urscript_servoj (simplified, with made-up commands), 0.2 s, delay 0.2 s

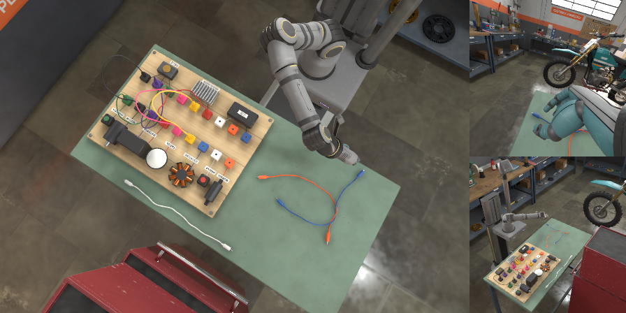R joints 41 55 87 101 -13 58 -26, 363 255 148, -48 11 -87, 23 97 0, 16, tips 13 19 104, 13 60 105, 5 36 62. Torso joints 531. Base. Camera 787 75 1159, -20 -12 -97, -53 85 0
servoj([0.7097, 0.9612, 1.5108, 1.7610, -0.2267, 1.0130, -0.4563])
rq_move(204)
set_thumb([0.013, 0.019, 0.104])
set_index([0.013, 0.060, 0.105])
set_middle([0.005, 0.036, 0.062])
set_torso([0.531])
set_base([0.000, 0.000, 0.0000])

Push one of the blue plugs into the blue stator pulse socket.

servoj([0.3436, 1.1419, 1.3280, 1.5415, -0.1725, 0.9662, -0.3828])
rq_move(203)
set_index([0.013, 0.060, 0.106])
set_base([0.000, 0.000, -0.0001])
